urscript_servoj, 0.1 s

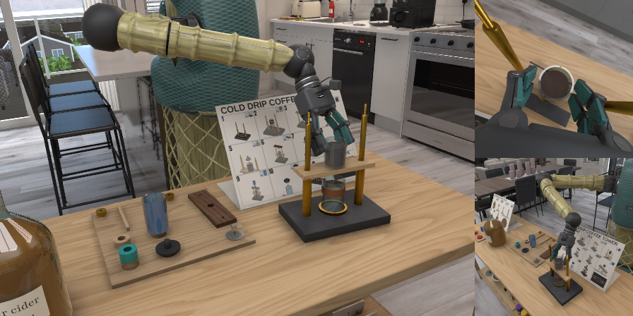R joints 104 46 69 109 59 64 77, 845 -185 206, 60 -3 -80, -6 -100 -1, 70. Torso joints 591. Camera 1494 -893 571, -77 51 -38, 57 82 -5
servoj([1.8101, 0.8003, 1.2120, 1.9067, 1.0328, 1.1143, 1.3484])
rq_move(97)
set_torso([0.591])

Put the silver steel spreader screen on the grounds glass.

servoj([1.8532, 0.8330, 1.2152, 2.0040, 1.0473, 1.1660, 1.3863])
